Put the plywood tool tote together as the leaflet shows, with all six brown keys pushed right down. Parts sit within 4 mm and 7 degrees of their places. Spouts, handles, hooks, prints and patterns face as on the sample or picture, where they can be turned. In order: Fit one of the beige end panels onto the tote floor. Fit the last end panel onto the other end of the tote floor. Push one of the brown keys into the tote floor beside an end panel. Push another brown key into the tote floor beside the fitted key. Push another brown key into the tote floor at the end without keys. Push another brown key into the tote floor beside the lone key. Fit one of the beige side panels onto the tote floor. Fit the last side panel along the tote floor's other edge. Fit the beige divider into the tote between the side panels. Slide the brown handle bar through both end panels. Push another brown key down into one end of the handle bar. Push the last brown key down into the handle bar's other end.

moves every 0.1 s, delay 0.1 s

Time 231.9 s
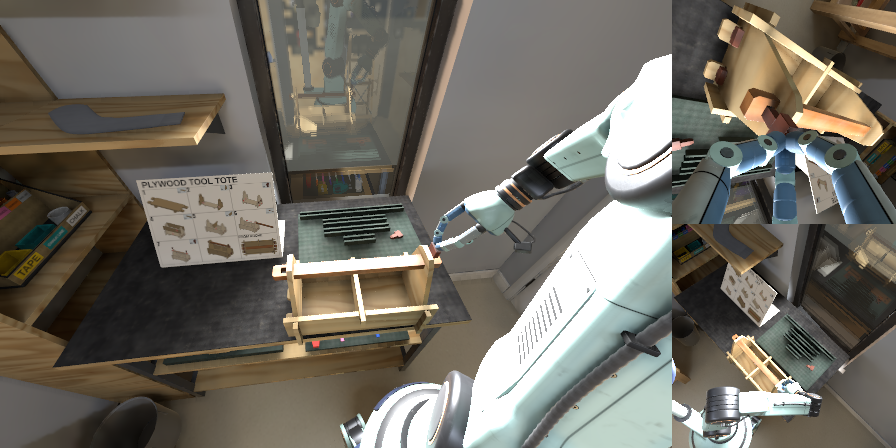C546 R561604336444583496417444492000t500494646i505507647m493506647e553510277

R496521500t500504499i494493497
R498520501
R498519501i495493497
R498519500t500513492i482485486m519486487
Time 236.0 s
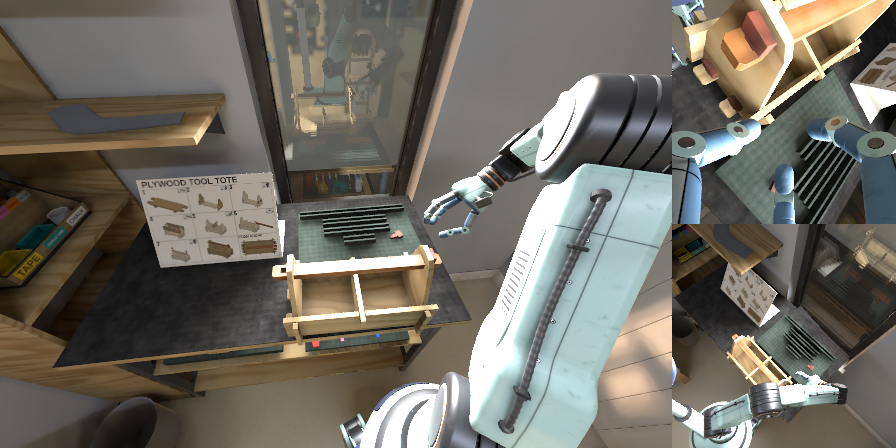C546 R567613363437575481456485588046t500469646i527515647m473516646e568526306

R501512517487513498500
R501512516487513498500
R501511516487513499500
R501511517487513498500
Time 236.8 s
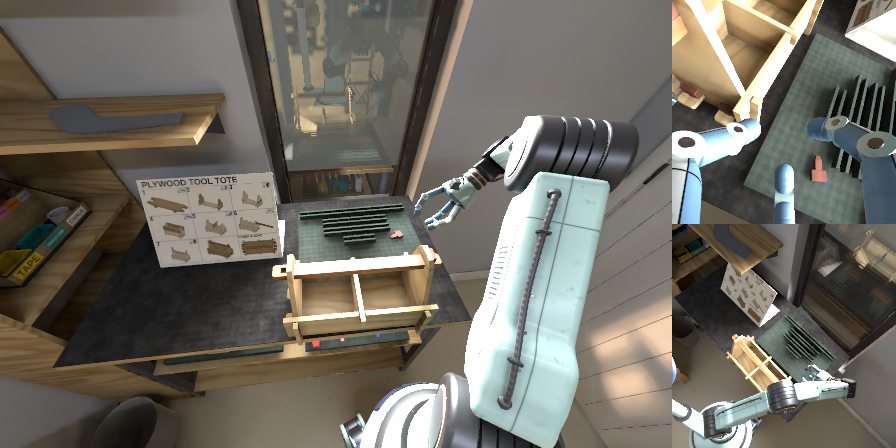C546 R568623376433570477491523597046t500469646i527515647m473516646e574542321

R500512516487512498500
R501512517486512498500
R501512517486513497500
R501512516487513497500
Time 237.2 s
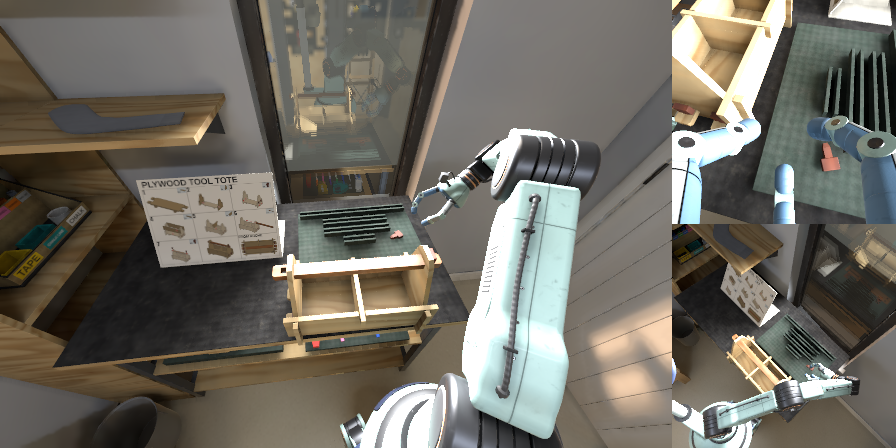C546 R568628383431568475509542590046t500469646i527515647m473516646e577551327

R500512515487512498500
R500513516487512498500
R501513516487512498500
R501513515487513497500
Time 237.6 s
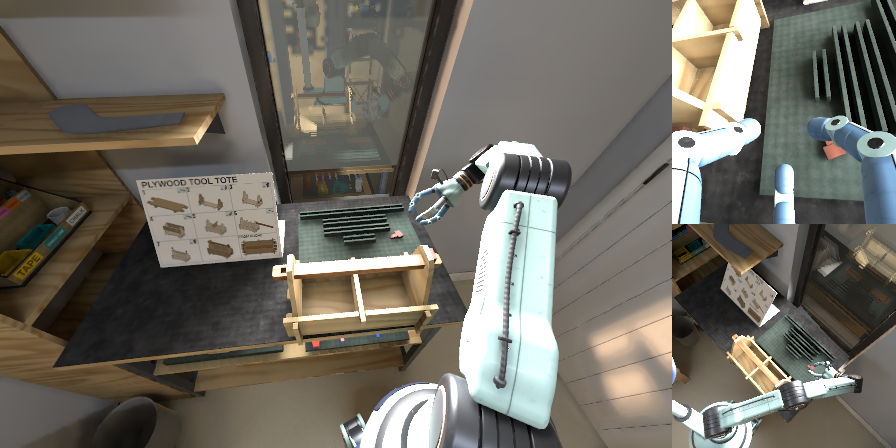C546 R568633390429565474526559577046t500469646i527515647m473516646e579562332

R500513514486513497500
R500512514486513498500
R501513514486513498500
R501514513487512497500
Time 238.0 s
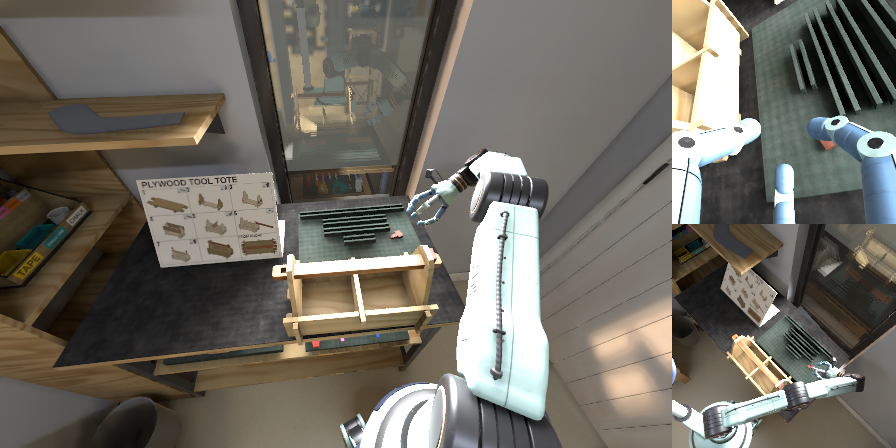C546 R568638396426562475541572556046t500469646i527515647m473516646e581574336

R500514512487512497500
R500515511487513498500
R500516510487513498500
R501518509487512498500
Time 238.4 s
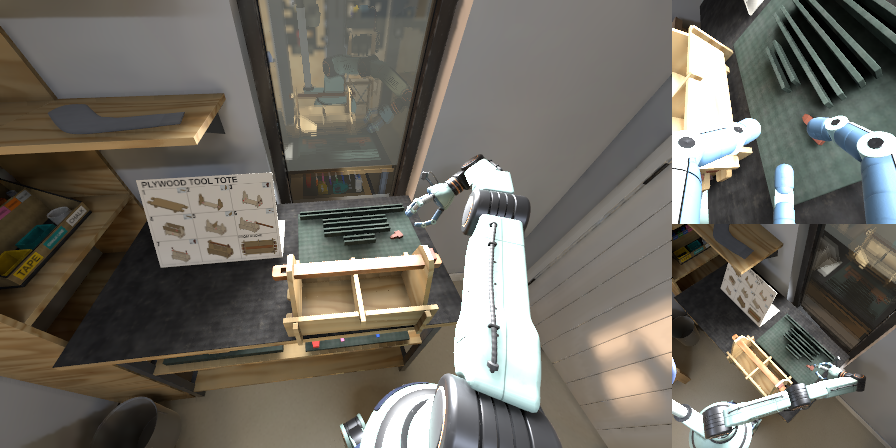C546 R568645401424560476553579532046t500469646i527515647m473516646e582587339

R500520508488510498500
R500520505493507499500
R500519502497503500500
R500511500499501500500
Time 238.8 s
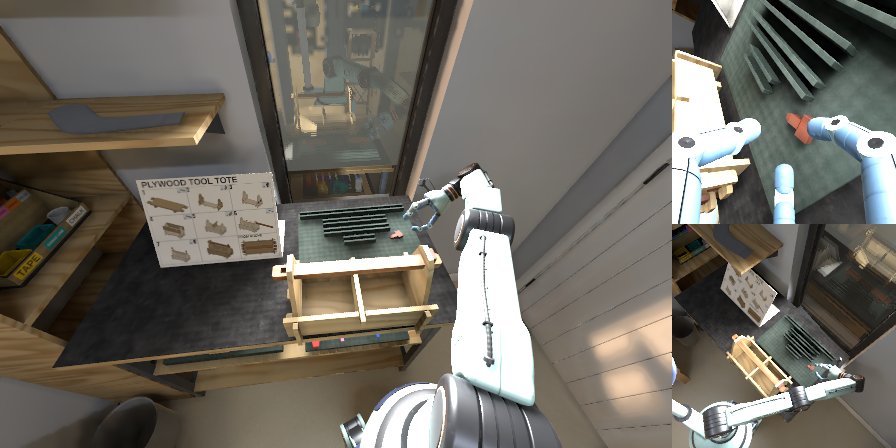C546 R568654403422559477556581517046t500469646i527515647m473516646e583601339

hold
hold
hold
R496503499
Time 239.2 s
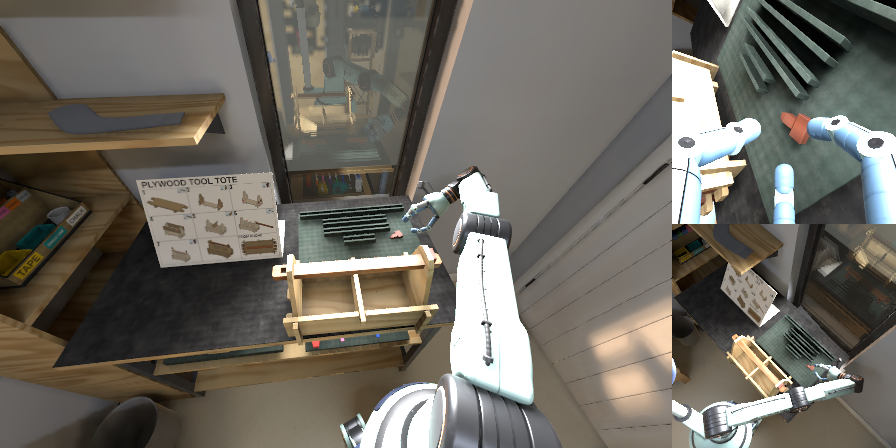C546 R568654403423559477557581516046t500469646i527515647m473516646e583602339

R491506497
R485510495
R483513494501500500500
R487513495
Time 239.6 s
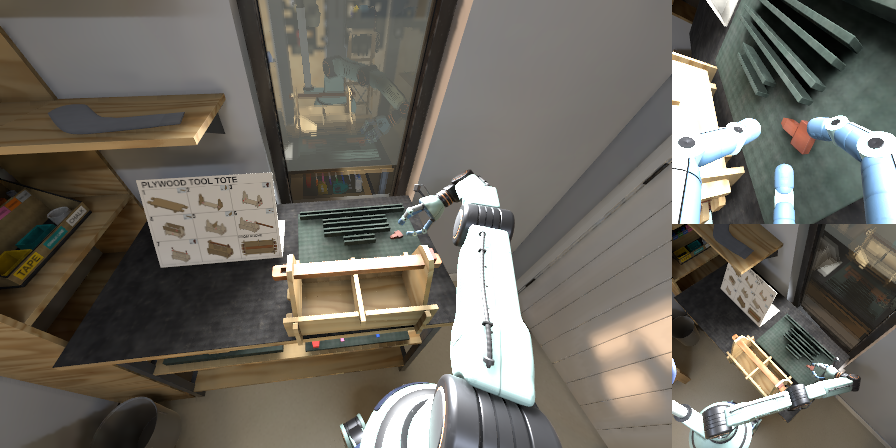C546 R563658402422559477556581517046t500469646i527515647m473516646e580593340

R492512497
R495512498
R496511499
R498507499
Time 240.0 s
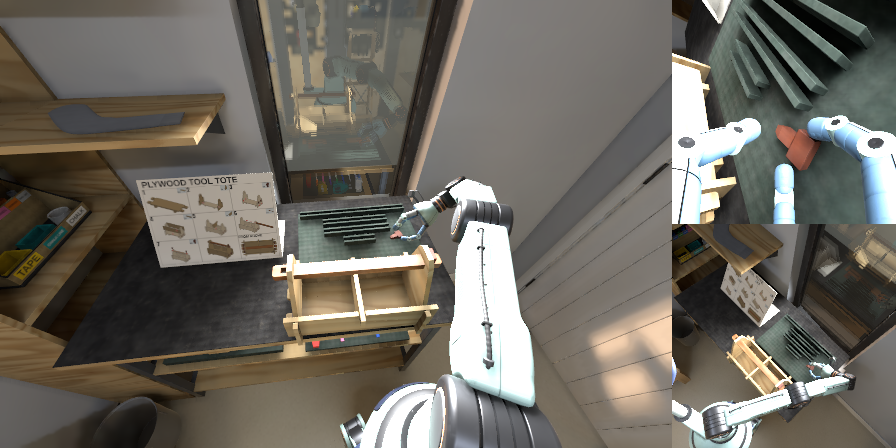C546 R560663401422559478556581517046t500469646i527515647m473515646e579592340

hold
R500501500
Ri500502500m499502501
Rt500505500i495499500m503499501
Rm504499500
Rt500505500i495498500m505498500
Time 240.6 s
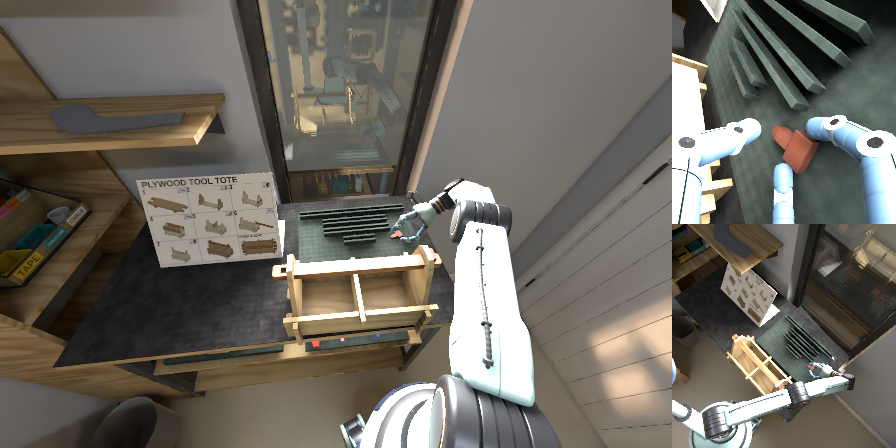C546 R560664401422559478556581517040t500472646i524513647m475513647e579593340

Rt500501500i499500500m501500500
Rt500503499i494497498m505498498
Rt500507497i489494495m511494495
Rt500512495i483491492m517491492
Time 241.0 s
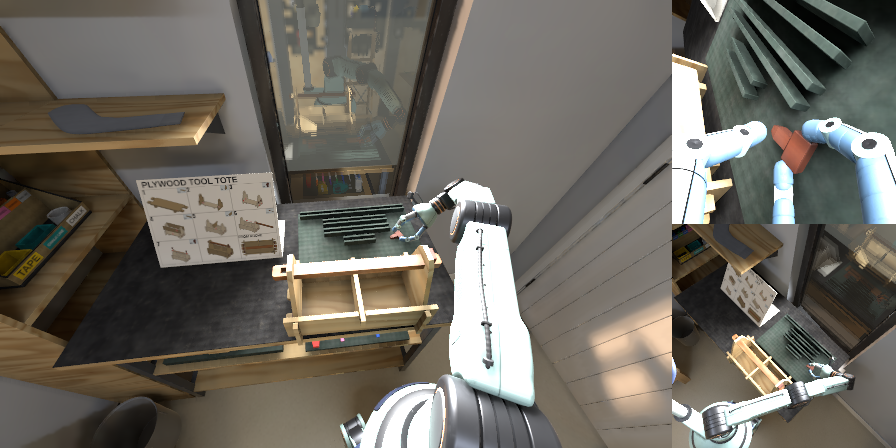C546 R560664401422559478556581517034t500475646i522512646m477512646e579593340

hold
Rt500505498i485495494m515495494
Rt500501500
R500498500
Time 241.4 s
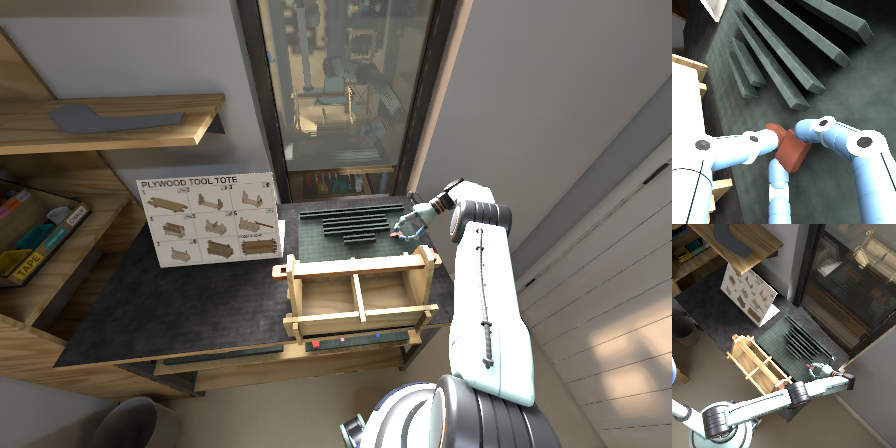C546 R560664401422559478556581517023t500486642i521506645m478506645e579593340

R499490500t500499501i486498495m514498495
R498480499499500499500i487498495m513499495
R493474497498500495500t500498501i488499496m513499496
R486471494497500491500t500491504i500504502m501504502
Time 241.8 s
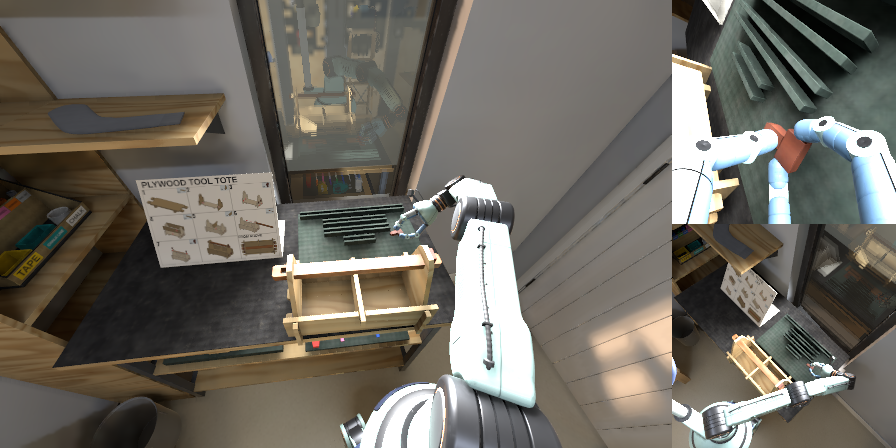C546 R559658400423560477558580516024t500485643i521506645m478506645e577585340

R475469490496499486500t500492504i500505502
R466470485495499483500i499505502m502505502
R459470482496499481500i497504501m504504501
R456472480497499480500i497503500m504503500
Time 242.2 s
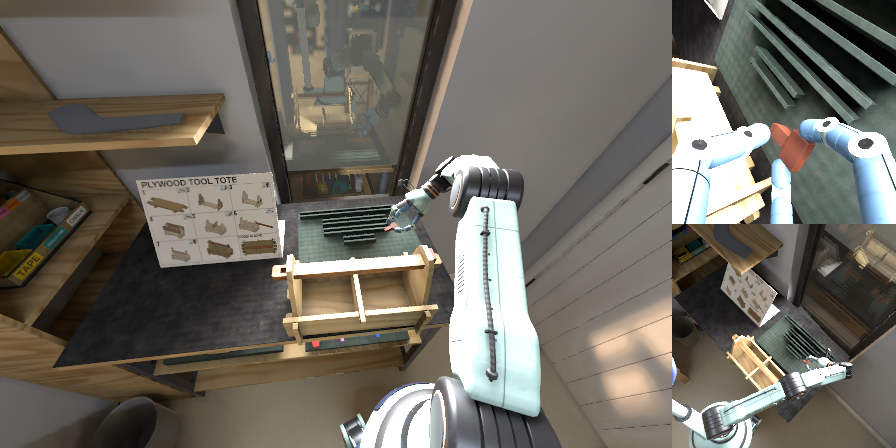C546 R548646395438573473573567512034t500477646i523512648m477512648e563559335

R454473478498498481500i496502499m505502499
R453473477499498481500m505500498
R453475477500498481500i495499498
R453475476501498482500i495498498m505499498
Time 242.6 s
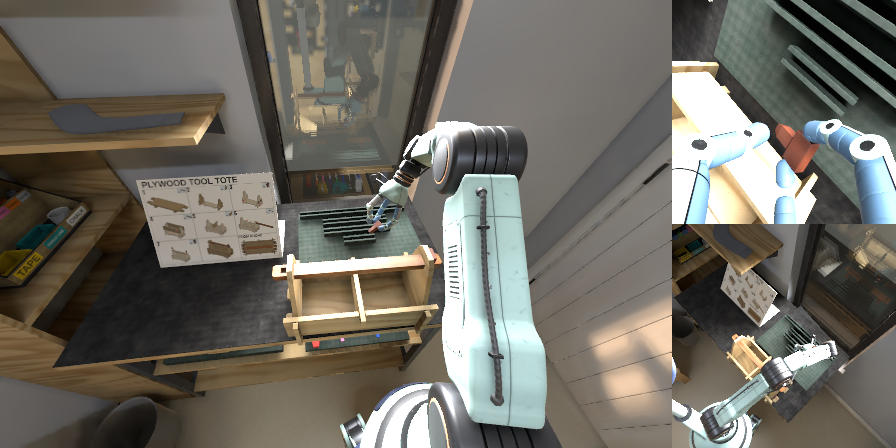C546 R528635385462587470589543512035t500477647i523515648m478514648e545540324

R454476475502498483500m505498498
R454475474503498483500i494498498m506498498
R454475473504498483500i494498498m506498497
R454476473505499484500i494497497
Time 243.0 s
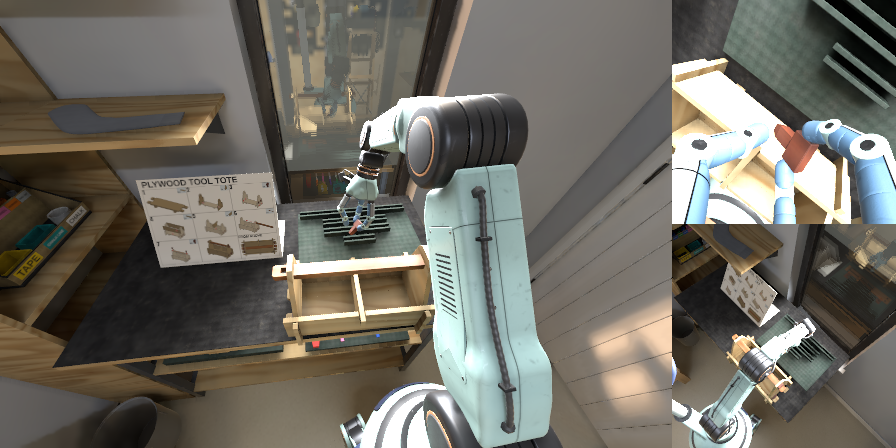C546 R509624374486595473597518516034t500477647i522514647m478513647e532529311

R455478473506499485500i493497497m507498497
R454478471506499485500
R455478471507499486500i493498498
R455478470508499486500i492499498m508498498
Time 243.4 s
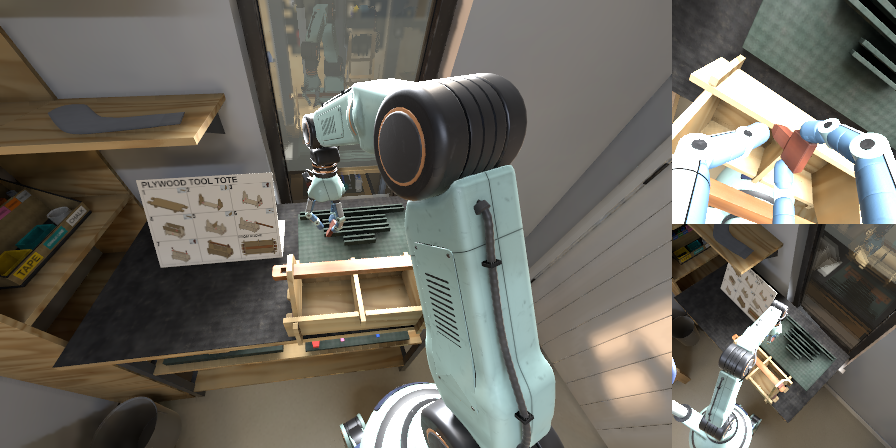C546 R490615362509598482598494518033t500477647i522512647m478512647e521524300

R457479470509500486500
R456480468509500486500
R457482464510501486500i491499498
R460486462511501487500m509499498
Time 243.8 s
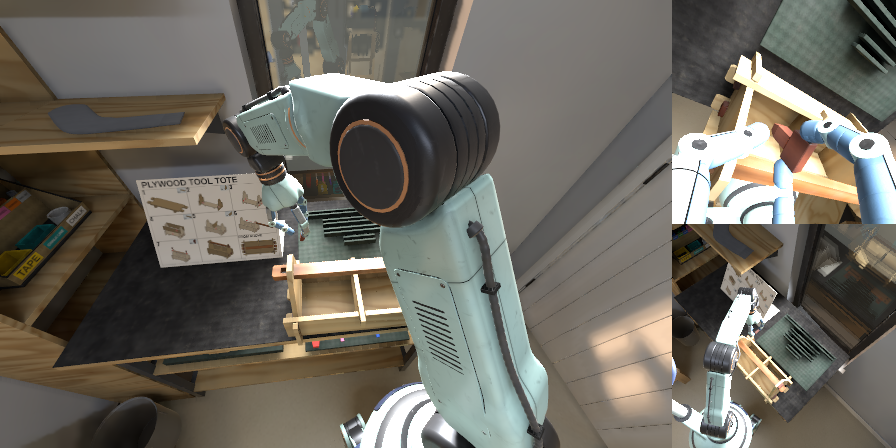C546 R471605349530595496594471516033t500477647i522512647m478512647e510523292

R466492461511502486500m509499497
R474498461511503486500i490499497
R487504467511503487500m510499497
R500507475509503488500
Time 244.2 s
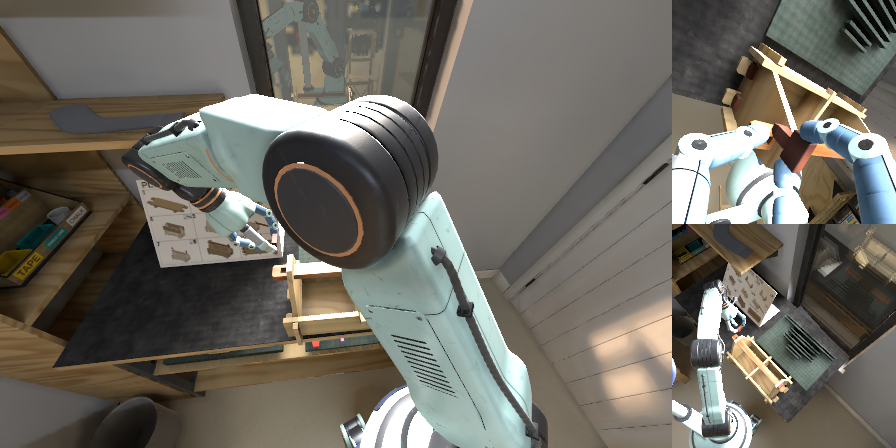C546 R459603331551585512585448505032t500477647i522512647m478512647e500526285

R510506486506502492500m510499497
R514503495502501496500i489498497
R511501499m511499497
Ri489498496
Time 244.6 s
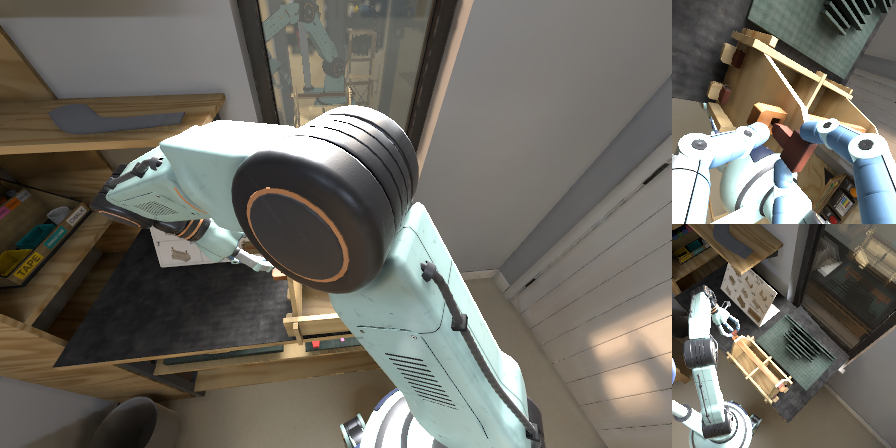C546 R463604328558580515581441500032t500477647i522512647m478512647e500525282

Rm511499496
Rm512499496
Ri489499496
R501501500
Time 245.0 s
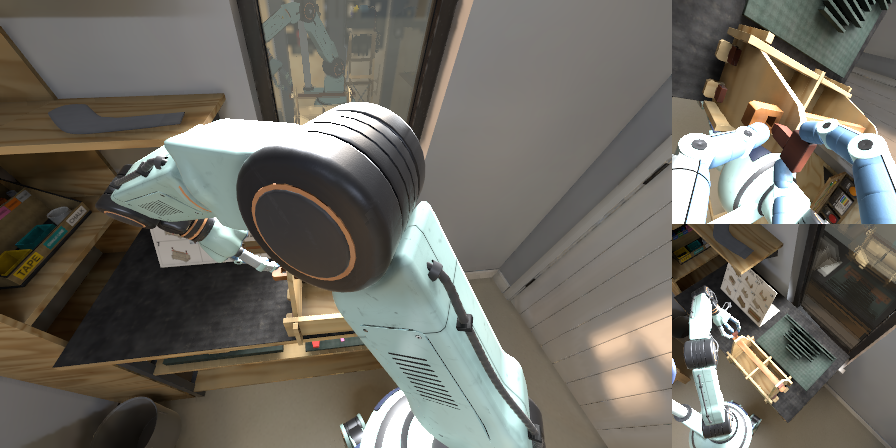C546 R463604328558580515581441500032t500477647i521512647m478512647e500525283

R501505499499502499500i488499496m513499496
R502509498498503498500
R502510499m513499495
R501509500
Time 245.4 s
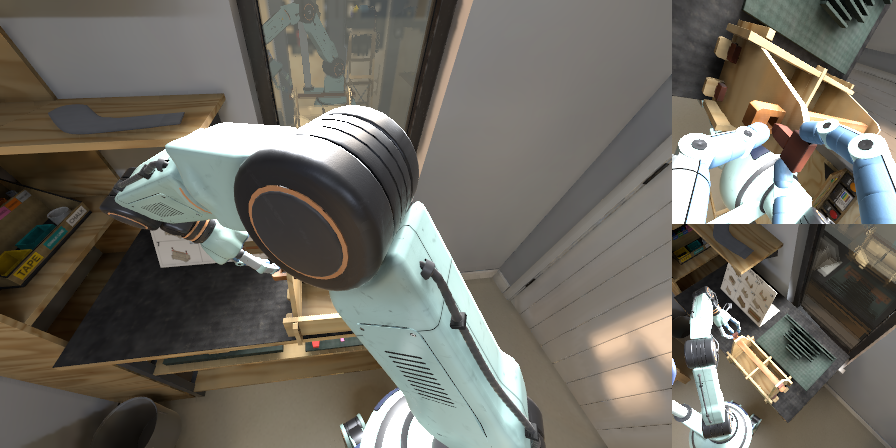C546 R464607327560579512580440499032t500477647i521512647m478512647e499526284

R501508500m514499495
R500506500i487499495
R500504500
hold
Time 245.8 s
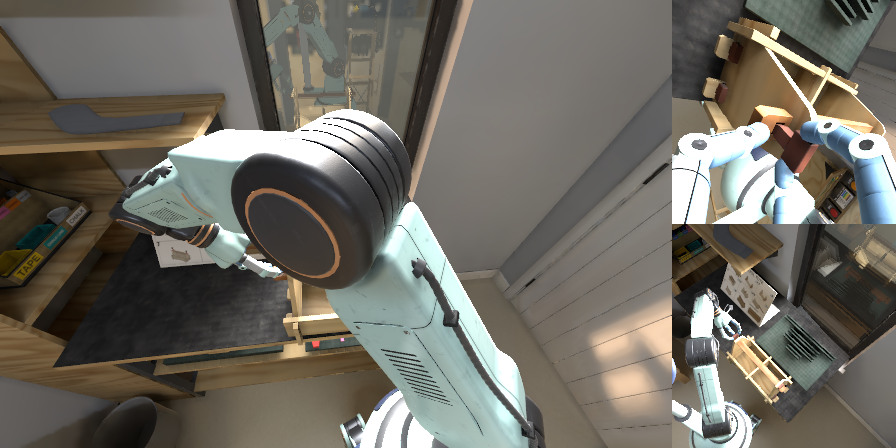C546 R464609327560579512580440499033t500477647i522513647m479513647e498527284

Ri486497495
hold
Ri485496495m514496495
R501502500
R503502501
R504502501i484495495
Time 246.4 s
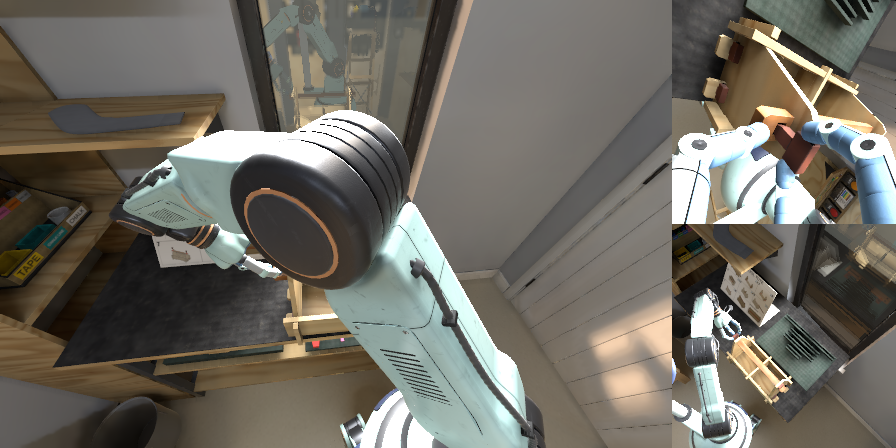C546 R464610327560579512580440499033t500477647i522513647m479513647e498527284

R504502501m514495495
hold
Ri484495494
Ri484495494m514495495
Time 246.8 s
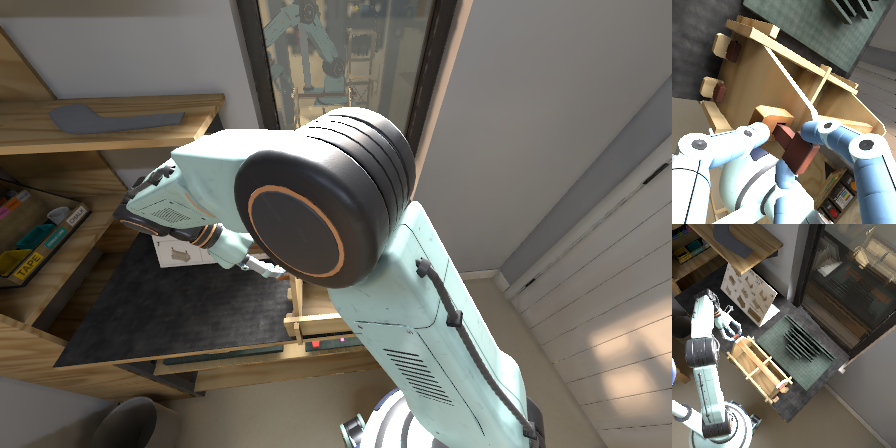C546 R465610327560579512580439499032t500477647i522512647m479513647e499526284

Ri483495494
Rt500494500i489498495m509498496
Rt500492500i491500495m507499496
R500501501i492500495m506500496
Ri493501496m505500497
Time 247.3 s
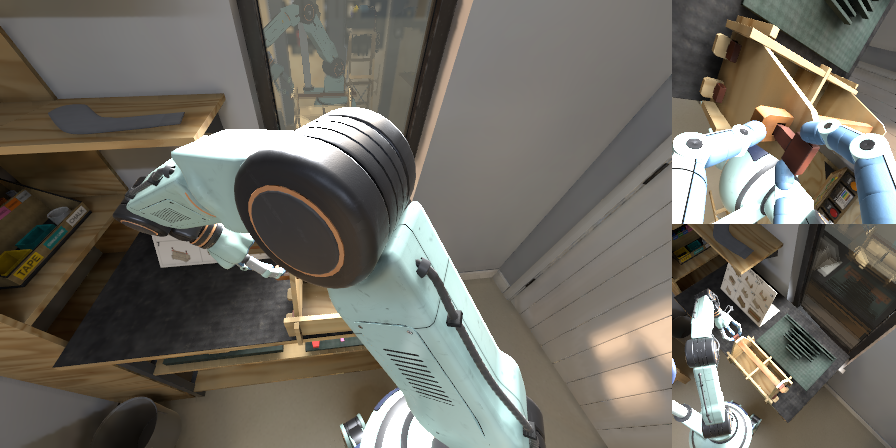C546 R465610327560579512580440499038t500470647i521513645m478513645e499526284

Ri494501497m505500498
R500500500i496501498m505500498
Ri497501499m504500499
Ri498501500
R500498500i499502500m503501500
